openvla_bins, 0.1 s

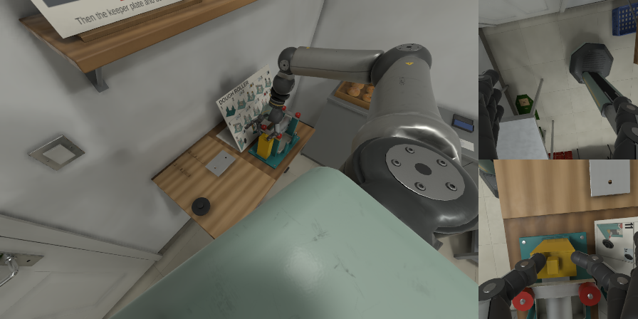R 115 -111 779, -19 70 69, -77 -54 34, 28, tips 0 -24 145, 23 88 140, 0 22 147, -23 92 138. L -521 230 74, 1 55 84, 81 -50 31, 126, tips 0 76 145, 23 -74 147, 0 -74 147, -23 -74 147. Base. Head -36 56. Camera 766, 0 -55 -83

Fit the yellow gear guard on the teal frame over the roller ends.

114 134 129 133 131 125 104 128 127 128 128 130 127 128 130 128 128 130 126 128 128 128 128 128 128 255 128 128 128 128 128 128 128 128 128 128 128 128 128 128 128 128 128
